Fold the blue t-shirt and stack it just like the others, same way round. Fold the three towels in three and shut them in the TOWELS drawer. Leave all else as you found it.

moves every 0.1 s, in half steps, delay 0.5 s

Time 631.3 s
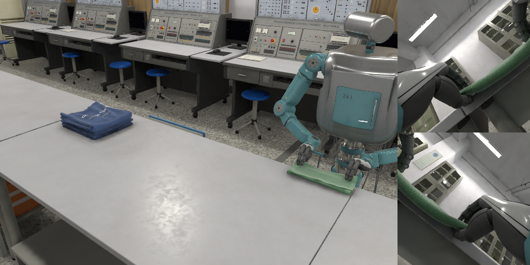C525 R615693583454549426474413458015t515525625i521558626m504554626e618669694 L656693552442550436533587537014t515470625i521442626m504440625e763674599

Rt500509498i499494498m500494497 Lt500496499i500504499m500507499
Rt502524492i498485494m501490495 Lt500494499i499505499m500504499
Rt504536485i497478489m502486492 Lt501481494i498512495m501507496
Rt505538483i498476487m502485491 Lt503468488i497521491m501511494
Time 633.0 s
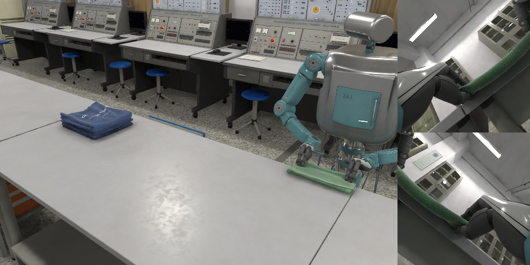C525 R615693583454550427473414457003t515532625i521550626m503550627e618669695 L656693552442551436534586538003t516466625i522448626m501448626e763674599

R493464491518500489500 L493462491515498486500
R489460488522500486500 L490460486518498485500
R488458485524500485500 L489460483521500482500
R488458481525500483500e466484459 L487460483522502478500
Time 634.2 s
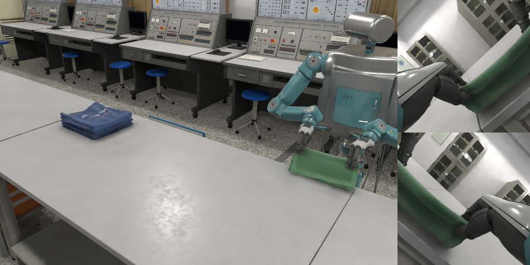C525 R611673578474587458454450426002t515532625i521549625m503549626e606662682 L652672547467586462558550565002t516466625i522449626m501449626e751671584

R501484503516500491500 L501484504513500487500
R503488503513500492500 L503486503512500489500
R505490504511500493500e492486480 L503490503510500491500
R502490505508500494500 L503492503509500493500
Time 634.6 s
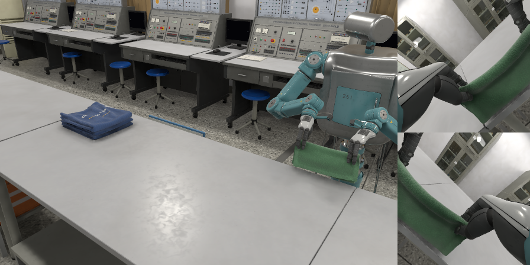C525 R611666578485596475449471419002t515531625i521549625m503548626e603659671 L652666547480596478564530571002t516467626i522449626m501449625e740667578

R501494504506500496500 L501494503
hold
hold
hold
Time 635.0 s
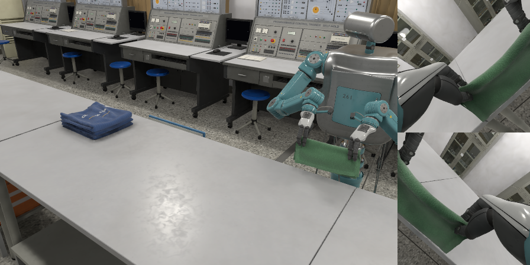C525 R612663579490598484448481417002t515531625i521549625m503548626e602656666 L653663549487598486566519573002t516467626i522449626m501450625e734665575

hold
hold
hold
hold
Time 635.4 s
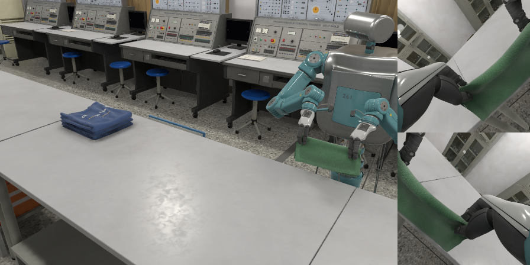C525 R612663580491599486448483416002t515531625i521549625m503548626e601655665 L653663549488599487566517573002t516467626i522449626m501450625e733664575

hold
hold
hold
B500499500
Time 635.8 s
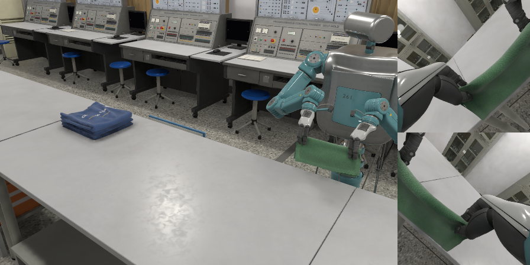C525 R612663580491599486448483416002t515531625i521549625m503548626e601655665 L653663549488598487566517573002t516467626i522449626m501450625e733664575

B500495500
B499490500
L499500502 B499486500
B499481500
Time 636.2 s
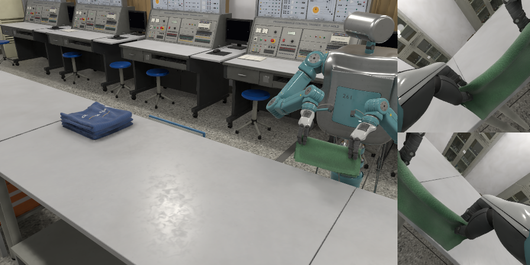C525 R612663580491599486448483416002t515531625i521549625m503548626e601655665 L653663549488598487566517573002t516467626i522449626m501450625e733664575

B499477500
B499473501
B498469501
B498465500
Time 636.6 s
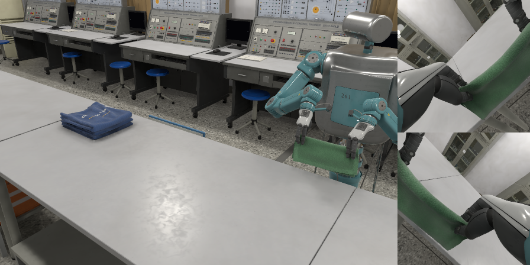C525 R609663582491599486448483416002t515531625i521549625m503548626e598655668 L650663552488598487566517573002t516467626i522449626m501450625e730664577

B498461500
B498458501
B497454501
R500500500 B497451500
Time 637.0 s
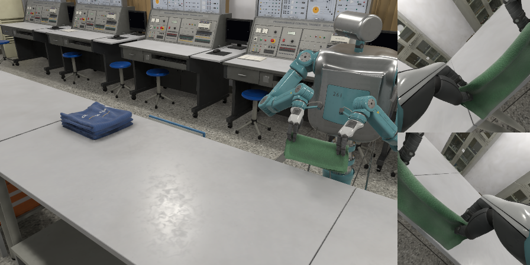C525 R600663590491599486448483416002t515531625i521549625m503548626e589655675 L642663559488598487566517574002t516467626i522449626m501450625e721664585

B497448500
B497445501
B497442501
B496439501
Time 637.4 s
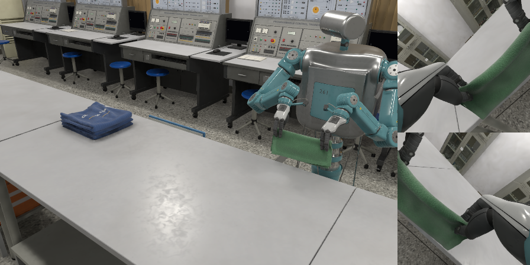C525 R584663603491599486448483416002t515531625i521549625m503548626e574655687 L625663572488598487565517574002t516467626i522449626m501450625e707664597

B496437501
B496435501
B497433501
B497431501
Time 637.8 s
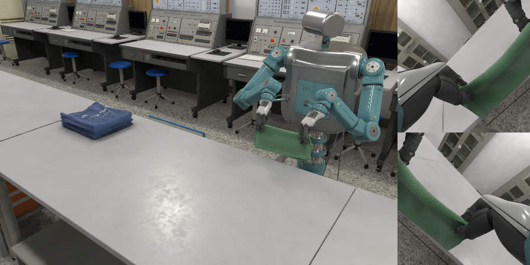C525 R564663619491599486448483416002t515531625i521549625m503548626e555655702 L606663588488598487565517574002t516467626i522449626m501450625e688664613

B496430500
B495429500
B496428501
B496427501
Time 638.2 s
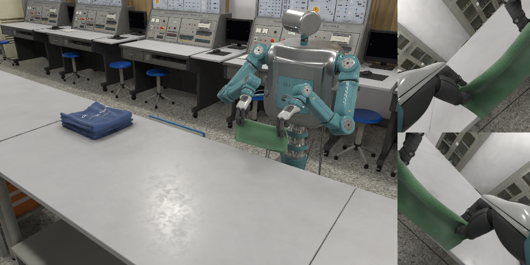C525 R545663635491599485449483416002t515531625i521549625m503548626e533655720 L586663605488598487565517574002t516467626i522449626m501450625e665664631

B496427501
B496427501
B496427501
B496428501
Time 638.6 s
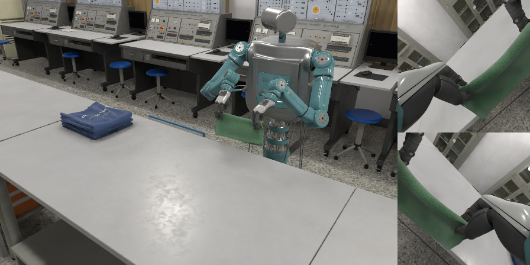C525 R520663655491599485449483416002t515531625i521549625m503548626e508655740 L561663625488598487565517574002t516467626i522449626m501450625e641664651

B496429501
B496429501
B496430501
B496432501
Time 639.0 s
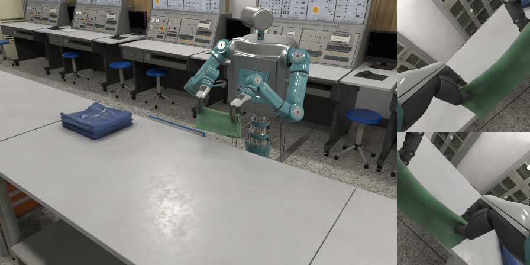C525 R494663675491599485449483416002t515531625i521549625m503548626e482655760 L536663645488598487565517574002t516467626i522449626m501450625e615664672

B496434500
B496436500
B497438501
B497440501
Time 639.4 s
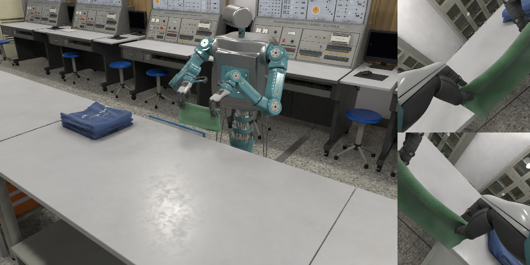C525 R467663698492599485449483415002t515531625i521549625m503548626e457655780 L508663667489598487564517574002t516467626i522449626m501450625e590664692

B497443501
B497446501
B497449500
B497452500
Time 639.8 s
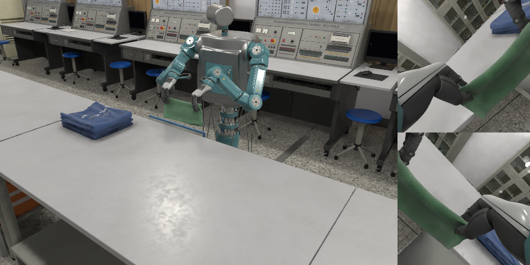C525 R447663713492599485449483415002t515531625i521549625m503548626e434655798 L489663683489598487564517575002t516467626i522449626m501450625e568664710

B497456501
B498459501
B498463500
B498467500
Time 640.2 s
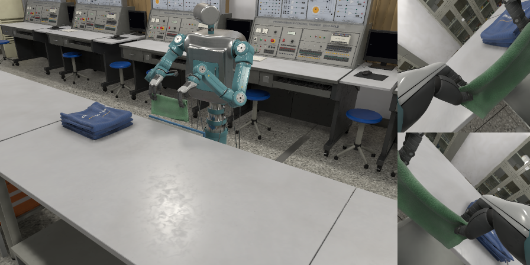C525 R426663730492599485450483415002t515531625i521549625m503548626e415655813 L467663700489598487564517575002t516467626i522449626m501450625e549664726

B498471500
B499474501
B499478501
B499483500
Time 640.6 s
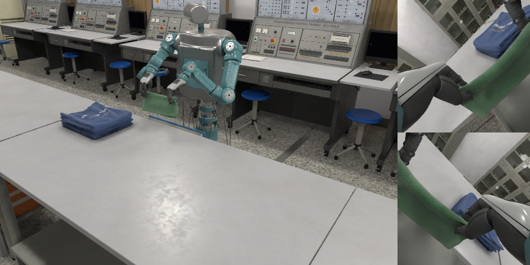C525 R413663740492599485450483415002t515531625i521549625m503548626e401655825 L455663710489598487564517575002t516467626i522449626m501450625e534664737

B499488500
B499492500
hold
hold
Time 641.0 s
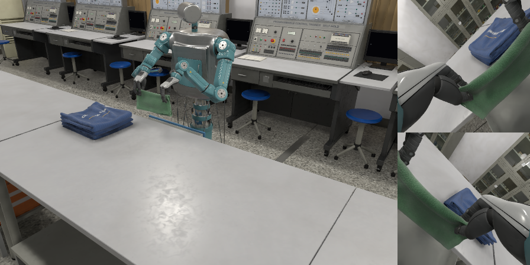C525 R403663747492599485450483415002t515531625i521549625m503548626e391655832 L445663718489598487564517575002t516467626i522449626m501450625e525664745

hold
hold
hold
hold
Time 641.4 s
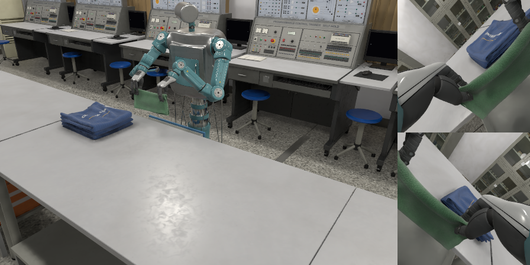C525 R401663749492599485450483415002t515531625i521549625m503548626e388655834 L443663720489598487564517575002t516467626i522449626m501450625e522664747

hold
R501504504 L501504504
R504508508503500499500 L504508508501500498500
R505510510 L505510510503500499500
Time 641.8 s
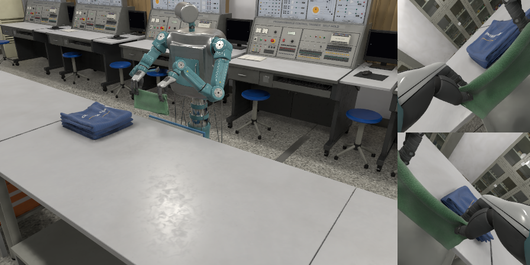C525 R401663749492599485450483415002t515531625i521549625m503548626e388655834 L443663719489598487564517575002t516467626i522449626m501450625e522664747

R505510510 L503510510503500499500
R503510510503500499500 L503510510503500499500
R502510511 L503510510503500497500
R504512512503500499500 L505512510
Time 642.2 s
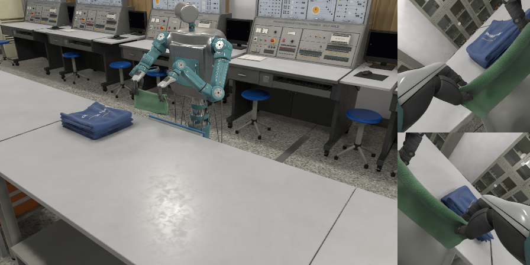C525 R402664750492599486450484415002t515531625i521549625m503548626e388656835 L444664720489599487564517575002t516467626i522449626m501450625e523664748

R504512512503500499500 L504514512
R504512512503502499500 L506514513503502499500
R504514512503502497500 L506514513503502497500
R506516515503500497500 L506514513503500497500
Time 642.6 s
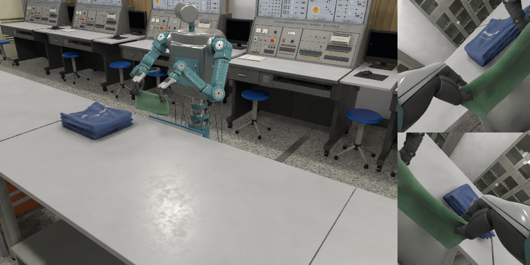C525 R403666752493599487450485415002t515531625i521549625m503548626e389656837 L444666722490599489564515575002t516467626i522449626m501450625e523665749

R506516515504500499500 L506516515503500497500
R507516517504500499500 L505518516503500497500
R507518517503500497500 L507518515503500497500
R509520518503500497500 L509518518503500497500
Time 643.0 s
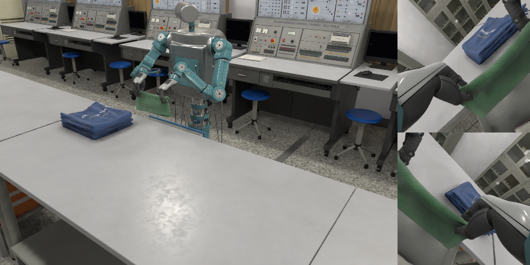C525 R404669755494599489449488415002t515531625i521549625m503548626e389658839 L446669725491599491565513575002t516467626i522449626m501450625e525667751

R509520518505500498500 L509520518503500497500
R509522518505500498500 L509522518503500497500
R510524520505500498500 L511524518504502495500
R512524521505500498500 L512524521504502495500
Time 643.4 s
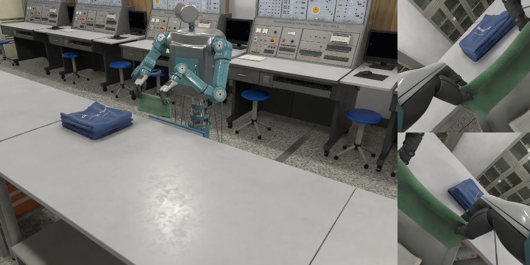C525 R405673759496600492449491415002t515531625i521549625m503548626e390659842 L447673729494600493565509575002t516467626i522449626m501450625e526668753

R512524521 L512526521505500498500
R514526522505500498500 L512528521505500498500
R513526524505500498500 L514526522504500495500
R513528524505500498500 L515528524504500495500
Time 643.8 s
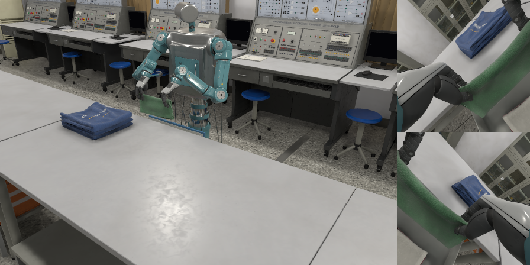C525 R407677763497600495449494414002t515531625i521549625m503548626e391661846 L449677732496600495566506575002t516467626i522450626m501450625e529670755

R515530524505500498500 L515530524503500497500
R514532526505500498500m502487493 L514530526503500497500
R514532526505500498500 L514532526506500496500
R514532526506500496500e502502524 L514532526506500496500
